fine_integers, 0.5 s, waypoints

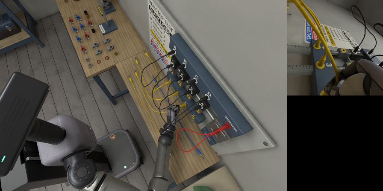R 579 -49 944, 92 26 -29, 0 75 67, 0, tips 15 35 103, 14 42 104, 5 38 53, -8 36 47. Base. Camera 341 -255 1819, 10 38 -92, 89 -44 -8
57912,-4905,94446,4718,18668,7131,0,1527,3491,10311,1425,4226,10401,545,3792,5279,-844,3608,4711,0,0,0

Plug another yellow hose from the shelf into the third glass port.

57276,-5358,94780,4780,18553,7105,1108,1184,2196,10434,1232,5685,10504,546,3706,6178,-841,3377,5431,-4,-11,-3
